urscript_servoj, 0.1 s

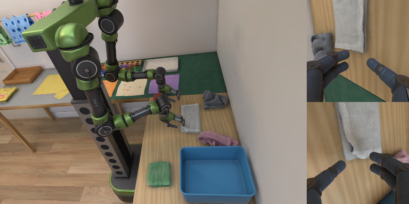R joints -24 -13 110 9 -98 24, 422 -72 66, 57 11 -81, 82 -7 57, 41, tips 0 -30 146, 12 28 147, -12 28 147. L joints -8 -23 117 2 -94 -1, 401 167 73, 63 -13 -76, -76 10 -65, 30, tips 0 24 146, 12 -23 147, -12 -24 147. Torso joints 718. Base. Camera 508 -933 1062, -18 73 -66, 98 9 -17
servoj([-0.4125, -0.2258, 1.9127, 0.1563, -1.7169, 0.4162]) # right
rq_move(171) # right
set_thumb([0.000, -0.030, 0.146]) # right
set_index([0.012, 0.028, 0.147]) # right
set_middle([-0.012, 0.028, 0.147]) # right
servoj([-0.1395, -0.3969, 2.0478, 0.0300, -1.6452, -0.0201]) # left
rq_move(193) # left
set_thumb([0.000, 0.024, 0.146]) # left
set_index([0.012, -0.023, 0.147]) # left
set_middle([-0.012, -0.024, 0.147]) # left
set_torso([0.718])
set_base([0.000, 0.000, 0.0000])

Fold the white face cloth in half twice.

servoj([-0.4225, -0.1869, 1.9066, 0.2386, -1.7324, 0.6184]) # right
rq_move(156) # right
set_thumb([0.000, -0.034, 0.146]) # right
set_index([0.012, 0.033, 0.147]) # right
set_middle([-0.012, 0.033, 0.147]) # right
servoj([-0.1132, -0.4490, 2.1209, 0.0182, -1.6317, -0.0741]) # left
set_middle([-0.012, -0.024, 0.146]) # left
